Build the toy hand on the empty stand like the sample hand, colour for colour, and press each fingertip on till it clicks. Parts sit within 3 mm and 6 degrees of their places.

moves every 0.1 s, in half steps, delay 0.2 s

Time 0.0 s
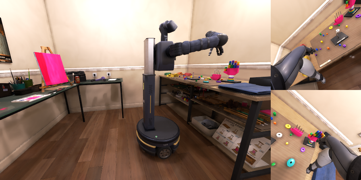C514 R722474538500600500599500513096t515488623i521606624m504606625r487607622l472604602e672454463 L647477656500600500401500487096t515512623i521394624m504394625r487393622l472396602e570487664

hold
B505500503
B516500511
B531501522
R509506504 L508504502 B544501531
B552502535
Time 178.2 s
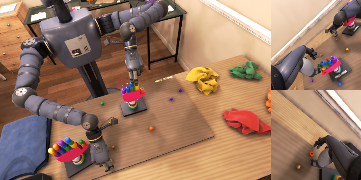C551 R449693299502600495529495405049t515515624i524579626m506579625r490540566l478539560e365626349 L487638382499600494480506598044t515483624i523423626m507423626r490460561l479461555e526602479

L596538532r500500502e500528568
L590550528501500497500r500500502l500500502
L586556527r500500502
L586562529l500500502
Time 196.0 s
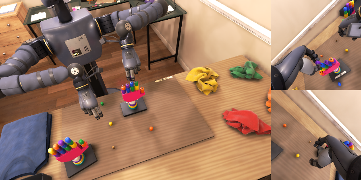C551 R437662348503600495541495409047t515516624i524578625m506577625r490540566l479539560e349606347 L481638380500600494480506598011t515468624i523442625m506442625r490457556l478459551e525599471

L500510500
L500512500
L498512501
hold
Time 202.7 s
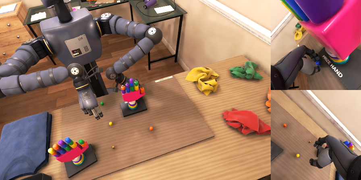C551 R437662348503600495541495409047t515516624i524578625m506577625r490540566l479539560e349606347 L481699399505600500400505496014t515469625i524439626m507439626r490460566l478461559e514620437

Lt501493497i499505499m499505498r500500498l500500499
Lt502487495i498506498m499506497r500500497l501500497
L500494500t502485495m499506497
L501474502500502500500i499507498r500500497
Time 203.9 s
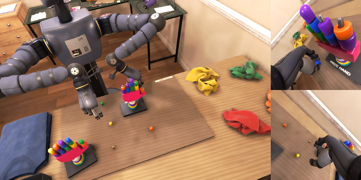C551 R437662348503600495541495409047t515516624i524578625m506577625r490540566l479539560e349606347 L485676401505600499403505525010t515467624i524441626m506441625r490460559l479460553e521603454

L529438505500534500500
L529438505500534500500
L529438503500534500500r500498499
L525438500500534500500
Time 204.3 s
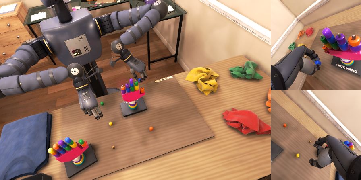C551 R437662348503600496541495409047t515516624i524578625m506577625r490540566l479539560e349606347 L492662402504600497413505549010t515467624i524441625m506441625r490459556l478459551e525598473

L521436495500534500500
L512436487500534500500e496492542
L505438477500534500500e496486525
L493444468500534500500
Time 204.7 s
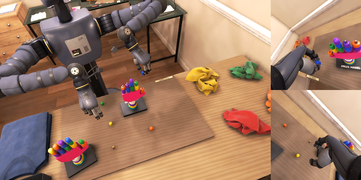C551 R437662348503600495541495409047t515516624i524578625m506577625r490540566l479539560e349606347 L497648401503600496429505570010t515467624i524441625m506441625r490457556l478459551e525598487

L482450462500534500500
L473458454500534500500
L468468452500534500500
L466482451500530500500
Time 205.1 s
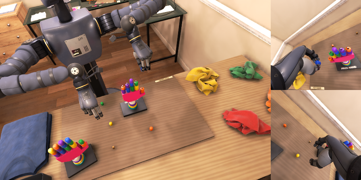C551 R437662348503600495541495409047t515516624i524578625m506577625r490540566l479539560e349606347 L494636394502600496449505586010t515467624i524441625m506441625r490457556l478459551e524594485

L466496452498526501500
L475516466498516501500e496494472
L488530483500506500500
L497526497500502500500
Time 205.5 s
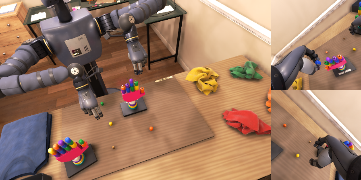C551 R437662348503600495541495409047t515516624i524578625m506577625r490540566l479539560e349605347 L487633383501600495469505595010t515467624i524441625m506441625r490457556l478459551e523592476

L501516502
L501510502
L500506500
L499504498
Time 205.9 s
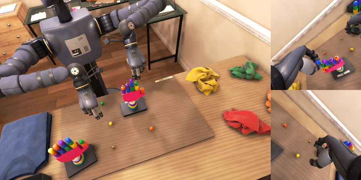C551 R437662348503600495541495409047t515516624i524578625m506577625r490540566l479539560e349605347 L486638382501600495471505596010t515467624i524441625m506441625r490457556l478459551e524593475

hold
Lt500487496
hold
hold
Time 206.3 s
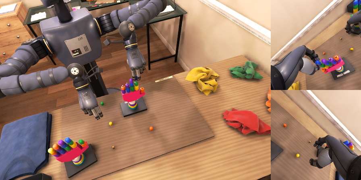C551 R437662348503600495541495409047t515516624i524578625m506577625r490540566l479539560e349605347 L486639381501600495471505596010t515467624i524441625m506441625r490457556l478459551e524593475

L499504503498500501500
L499508504495500504500
L501510504
L501510502
